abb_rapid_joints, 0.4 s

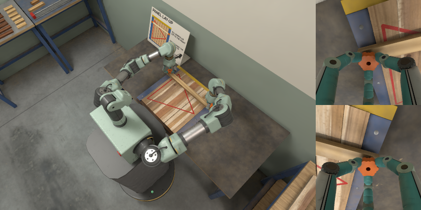R joints 104 16 -130 75 135 -71 170, 588 -128 937, 0 1 -100, -23 -97 -1, 27, tips 0 -21 146, 19 11 146, -19 10 146. L joints 61 31 -43 77 112 -143 -170, 586 278 937, 0 0 -100, 25 -97 0, 26, tips 0 21 146, 18 -10 146, -19 -10 146. Torso joints 410. Base. Camera -33 -446 2163, 26 40 -88, 76 -65 -8
T_ROB_R: MoveAbsJ [103.7,15.9,-129.6,74.5,134.8,-70.8,170.0], vmax, fine, tool0;
T_ROB_R: g_MoveTo 26.6;
T_ROB_R: Set_thumb [0.0,-20.9,146.3];
T_ROB_R: Set_index [19.0,10.8,145.9];
T_ROB_R: Set_middle [-18.5,10.1,145.7];
T_ROB_L: MoveAbsJ [60.7,30.7,-43.3,76.7,112.1,-142.7,-170.3], vmax, fine, tool0;
T_ROB_L: g_MoveTo 26.1;
T_ROB_L: Set_thumb [0.0,21.3,146.3];
T_ROB_L: Set_index [18.1,-10.0,145.8];
T_ROB_L: Set_middle [-18.6,-10.3,145.9];
Set_torso [410.2];
Set_base [0.0,0.0,0.0];

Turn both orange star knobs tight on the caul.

T_ROB_R: MoveAbsJ [103.6,15.9,-129.1,74.3,134.7,-71.4,168.4], vmax, fine, tool0;
T_ROB_R: g_MoveTo 27.5;
T_ROB_R: Set_thumb [0.0,-22.6,146.4];
T_ROB_R: Set_index [20.7,11.4,146.0];
T_ROB_R: Set_middle [-20.1,10.8,145.8];
T_ROB_L: MoveAbsJ [60.8,30.9,-43.6,76.5,112.2,-142.4,-168.9], vmax, fine, tool0;
T_ROB_L: g_MoveTo 26.5;
T_ROB_L: Set_thumb [0.0,23.0,146.4];
T_ROB_L: Set_index [19.7,-10.6,145.9];
T_ROB_L: Set_middle [-20.2,-10.8,145.9];
Set_base [0.0,0.2,0.0];
